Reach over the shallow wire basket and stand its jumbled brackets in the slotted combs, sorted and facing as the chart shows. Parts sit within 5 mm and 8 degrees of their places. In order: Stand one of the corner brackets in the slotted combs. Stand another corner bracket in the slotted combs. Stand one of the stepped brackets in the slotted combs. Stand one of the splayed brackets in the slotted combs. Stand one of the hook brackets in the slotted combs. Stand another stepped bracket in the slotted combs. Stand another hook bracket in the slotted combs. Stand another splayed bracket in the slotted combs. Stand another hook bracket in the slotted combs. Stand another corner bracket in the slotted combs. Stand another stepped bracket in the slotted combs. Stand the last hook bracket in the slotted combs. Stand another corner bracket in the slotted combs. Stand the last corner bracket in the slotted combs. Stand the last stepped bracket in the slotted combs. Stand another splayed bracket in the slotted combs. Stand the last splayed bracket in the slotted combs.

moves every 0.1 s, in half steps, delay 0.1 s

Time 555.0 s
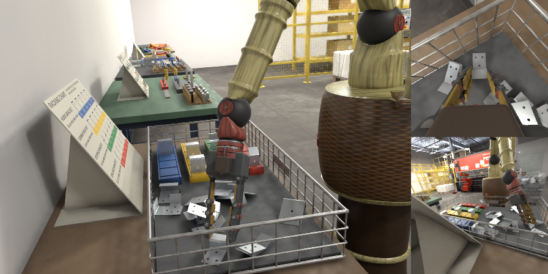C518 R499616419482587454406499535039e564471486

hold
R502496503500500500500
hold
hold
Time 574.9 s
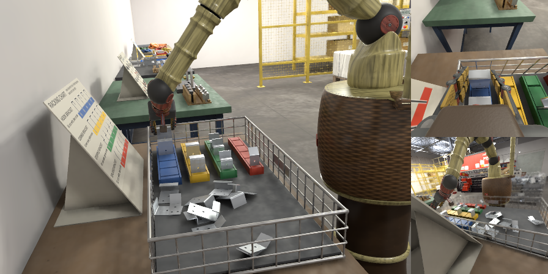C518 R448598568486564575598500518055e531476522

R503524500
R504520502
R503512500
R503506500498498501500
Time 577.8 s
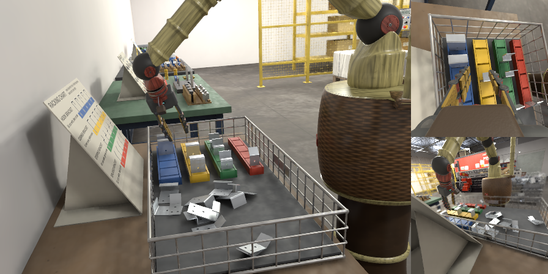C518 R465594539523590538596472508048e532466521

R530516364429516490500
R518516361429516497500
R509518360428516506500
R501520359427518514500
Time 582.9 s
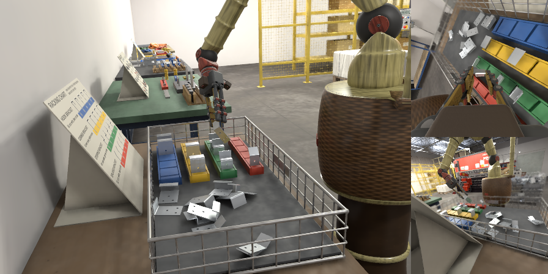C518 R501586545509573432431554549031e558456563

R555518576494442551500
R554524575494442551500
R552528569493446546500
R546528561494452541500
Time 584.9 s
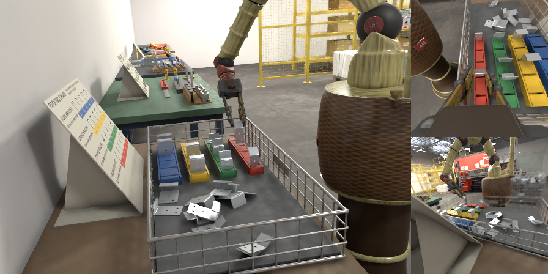C518 R520596571512572432401501483031e565464578

R502508499
R502516499501500502500
R500522497
R500524497
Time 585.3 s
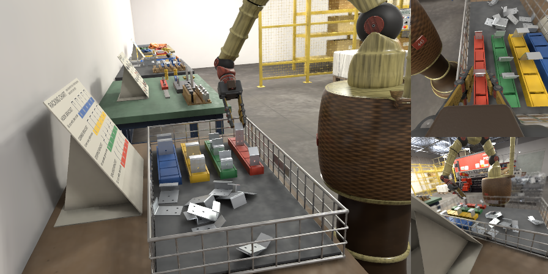C518 R520598571512573433402500483031e564465579

R502524499
R502520499
R502510499
R502502499
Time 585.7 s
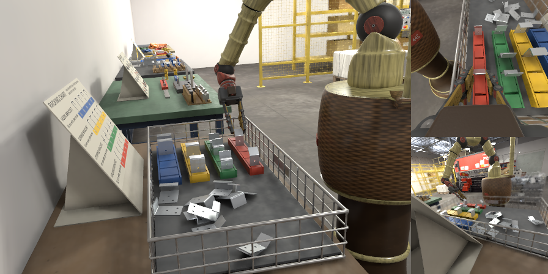C518 R520604571512573432402500483031e563469580

hold
hold
R502498499500500500511
hold
hold
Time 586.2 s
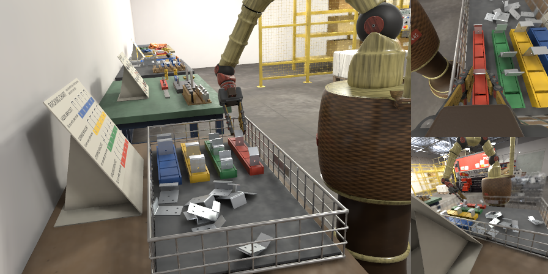C518 R520604571512573432401500483031e562470580

hold
hold
hold
hold
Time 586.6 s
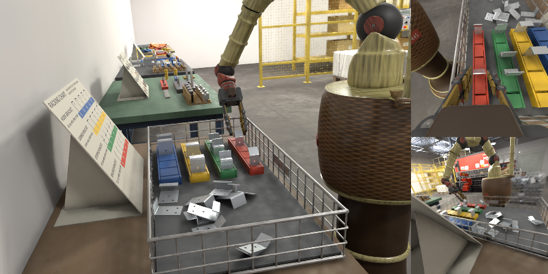C518 R520604571512573432401500483042e562470580

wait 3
R502488499
R500474497
R498448494
R492430486503500500524
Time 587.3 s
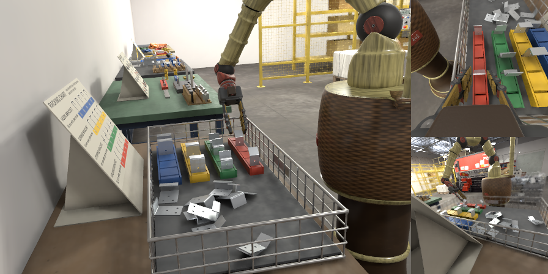C518 R519602571512573432401500483042e563468580

R461436457507502499500
R429458423509502498500
R410480403509504498500
R406492401510506500500
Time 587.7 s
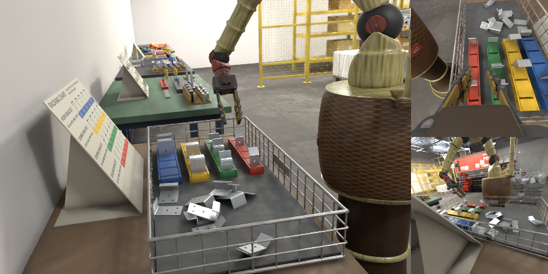C518 R512591563511576436401501484042e563459571

R411496397508506501500
R414496395507506502500
R417496392505506503500
R420496390505508503500
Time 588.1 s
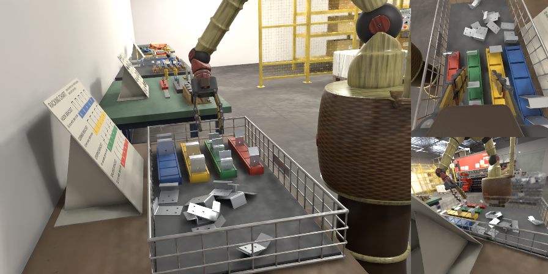C518 R492590541510580441401503487065e555459557

R423498387505508503500
R424498384504508505500
R428498383501508504500
R433498387501508504500
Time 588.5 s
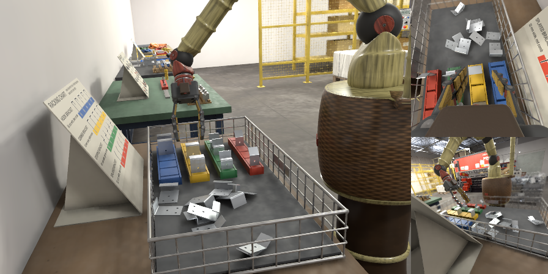C518 R475590516506583444400502492066e548461543

R445508401
R457518417498506504500
R473522450
R488516479
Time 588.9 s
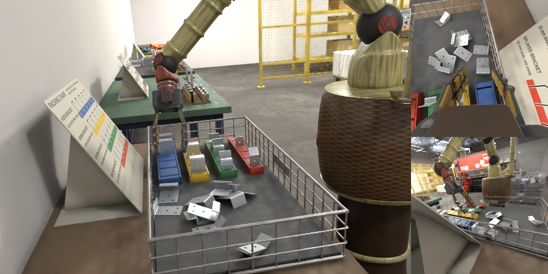C518 R463592494502583444400500496066e542466531

R499508496
hold
hold
hold
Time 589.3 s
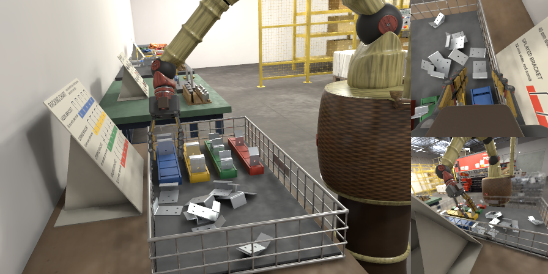C518 R461595491501583444400499497066e541469530

hold
hold
R501496504
R502496506
hold
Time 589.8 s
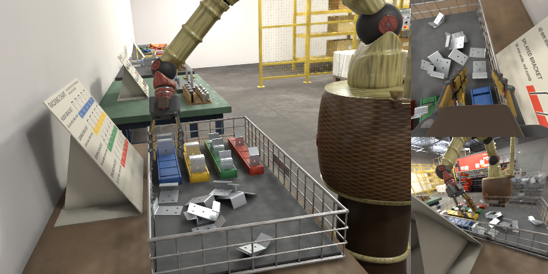C518 R461595491501583444400499497066e541469530

hold
hold
R503488500501498502500
R504478499502492503460
R507472492510476510460
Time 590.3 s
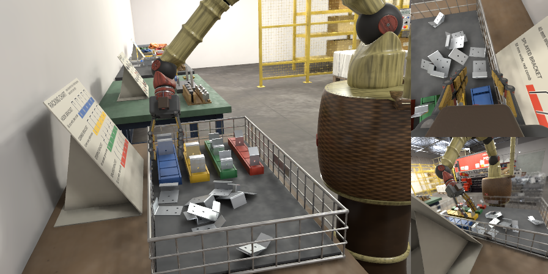C518 R461595491501583444400499497066e541468530

R510474487517460515460
R511488481522446521500
R511504479523436523500
R508518478523432523460
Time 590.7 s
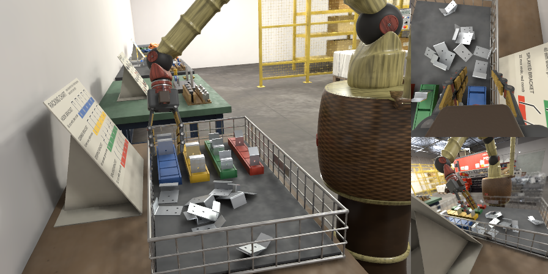C518 R462591489506589454405490470062e542465525

R505524481523432523460
R504532482523434523460
R502532480522432521462
R501536479523432520500
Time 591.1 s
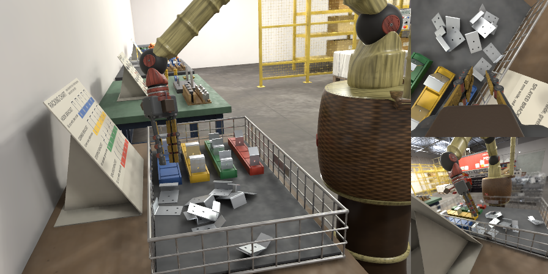C518 R463597484509596474434486426029e542467516

R498536478522432518500
R495534478519436518500
R495530481518442516500
R500522487514458512500
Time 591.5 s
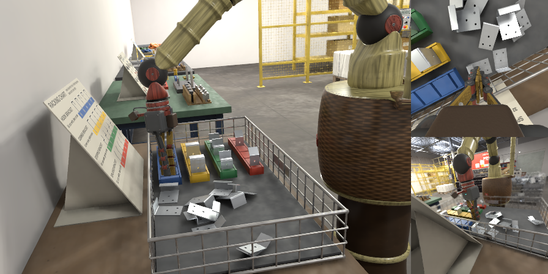C518 R462605479504600493480493402000e541472506

R501510492508474507500
R502502496502488503500
hold
hold
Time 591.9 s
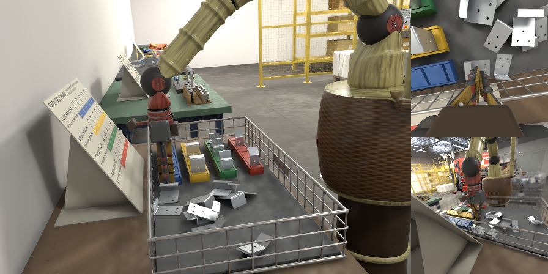C518 R461608477499600500503500400000e542474502

hold
R504508502
R504520502
R502532503
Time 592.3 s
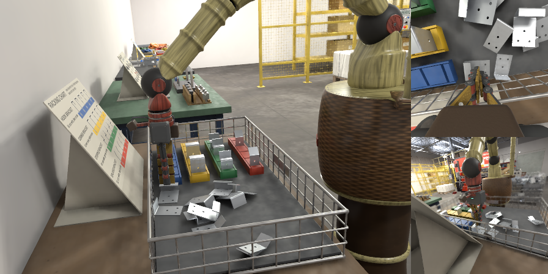C518 R462610477499600500503500400000e542474502

R501534502
R503534500
R504528502
R502518503
